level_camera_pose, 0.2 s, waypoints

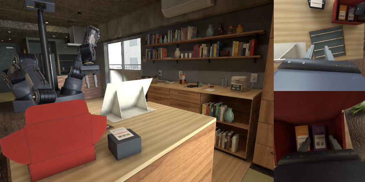R -351 343 565, 21 91 -34, -85 0 -53, 66. L -273 138 908, 16 95 -25, -85 0 -52, 35. Base. Camera 1206, 0 19 98, 100 2 0
R412586391521591466415500447066 L432535477516595475415500448035 B500500500

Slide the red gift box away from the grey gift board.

R412580391 L434541462518594470415500448035
